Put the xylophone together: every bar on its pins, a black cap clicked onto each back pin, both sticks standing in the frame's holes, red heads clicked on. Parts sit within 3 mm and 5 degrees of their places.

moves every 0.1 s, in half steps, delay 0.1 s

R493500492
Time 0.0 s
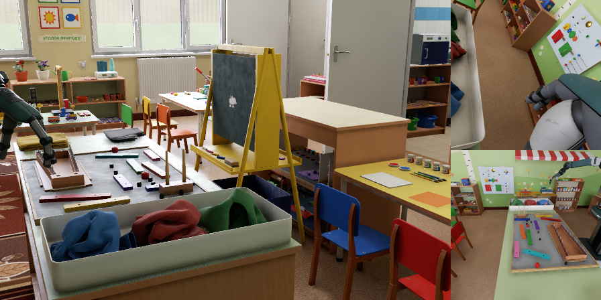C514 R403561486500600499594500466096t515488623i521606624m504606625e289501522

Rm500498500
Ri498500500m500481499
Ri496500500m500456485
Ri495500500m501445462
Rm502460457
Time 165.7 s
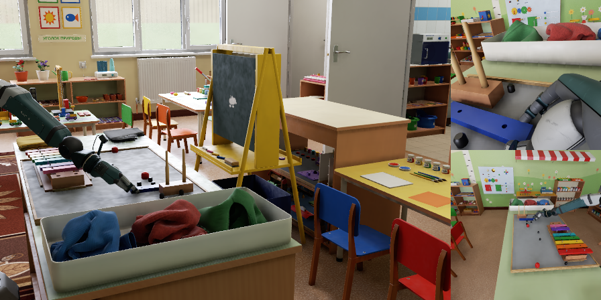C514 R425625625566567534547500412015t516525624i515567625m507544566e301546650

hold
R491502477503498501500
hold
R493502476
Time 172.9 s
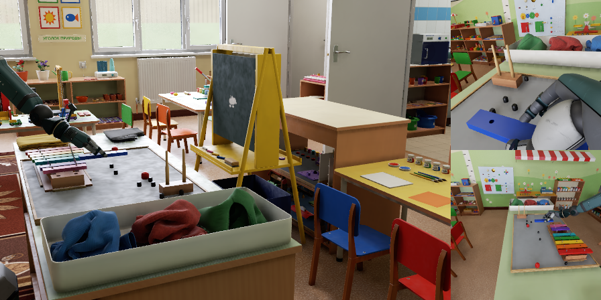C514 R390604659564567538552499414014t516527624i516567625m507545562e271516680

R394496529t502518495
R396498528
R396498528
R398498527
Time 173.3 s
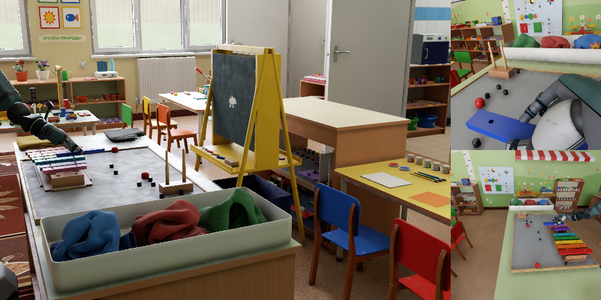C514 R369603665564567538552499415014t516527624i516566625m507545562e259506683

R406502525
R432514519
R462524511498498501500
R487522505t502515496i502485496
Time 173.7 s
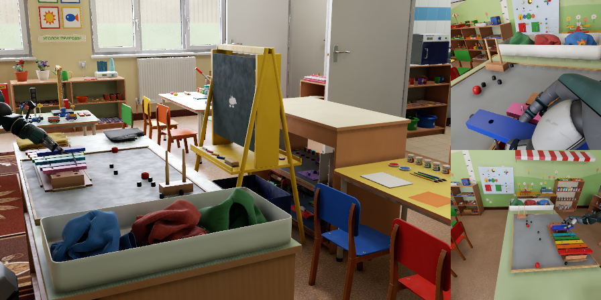C514 R355605668563568538552498415014t516527624i516566625m507545562e252502685

Rt502509498i501491498
R496502500t501507498i500493498
hold
hold
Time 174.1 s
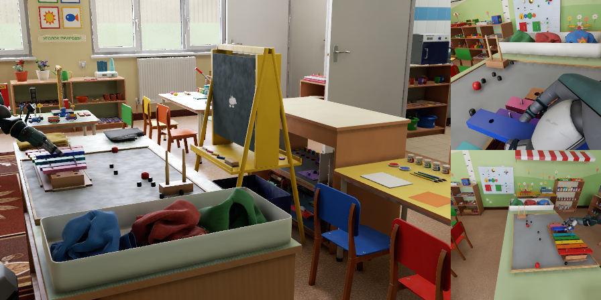C514 R354606669563568538553498415015t516526624i515567625m507545562e253502685

R497504499503502501500
R497508499505502501500
R495516499
R495520499
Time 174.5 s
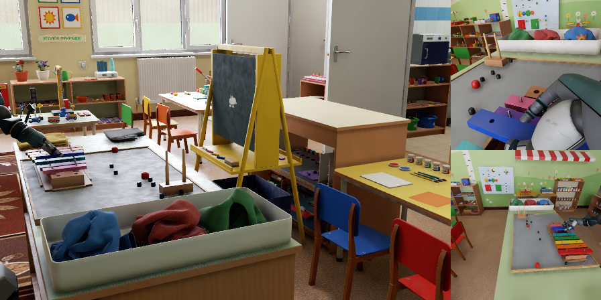C514 R354608669563568538552501414015t516526624i515567625m507545562e254503685

R496522498
R497522499
R497518499500500500500t499510498i501491498
Rt499512497i502489497
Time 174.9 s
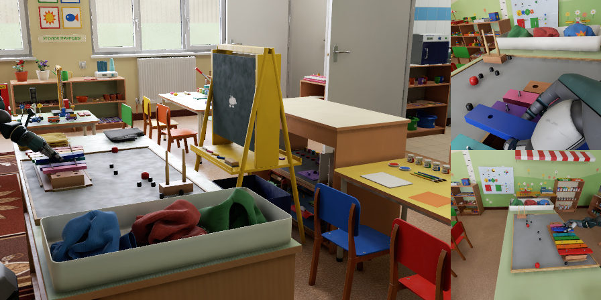C514 R354611669563568538552500414014t517526624i515566625m507545562e257504684

Rt498514497i502487497
Rt499516496i503486496
Rt499519495i503483495
R500502500
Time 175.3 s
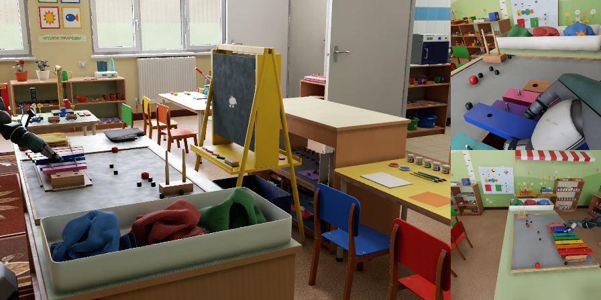C514 R354611669563568538552500414014t517527624i516566625m507545562e257504684

R503498501
R504498502
Rt500515496i502485496
Rt500512497i501488497
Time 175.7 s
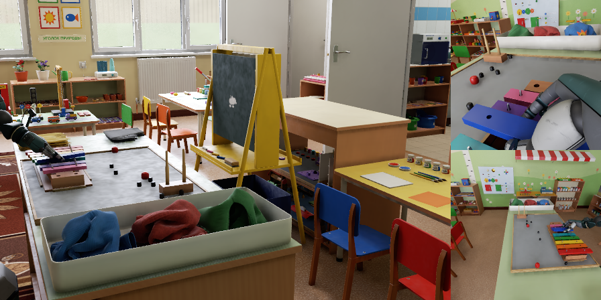C514 R355611669563568539552501414014t516527624i516566625m507545562e257504684

R497500499t500507498i501493498
hold
hold
hold
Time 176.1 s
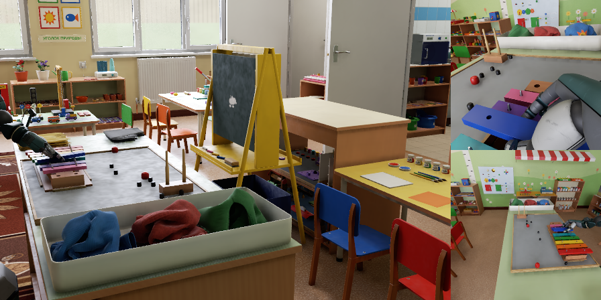C514 R355611669563568539552501414015t516526624i516567625m507545562e257504684

R501502502
hold
R498502501500500500500
Rt500511498i501491498
Rt500513497i501489497
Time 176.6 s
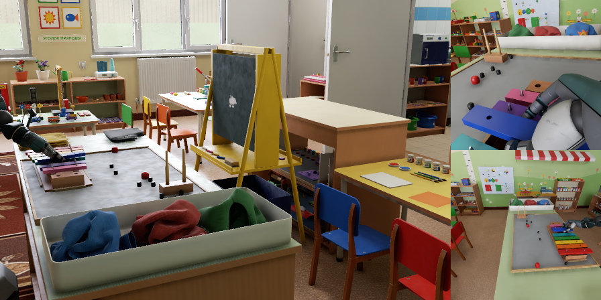C514 R355611669563568539552501415015t515526624i516567625m507545562e257504684

R497500499t501513497i502488497
R497498499503502501500i502488497
R496498498505502501500
R496498498506504503500
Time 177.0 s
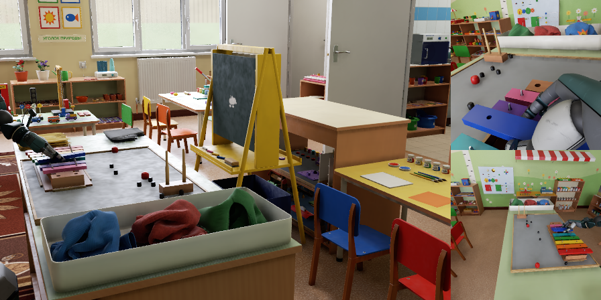C514 R355611669563567539551502414014t515527624i516567625m507545562e257504684

R496498498506504503500t501509498i501492498
R496496498506504503500t501507499i501493499
Ri500493499
hold
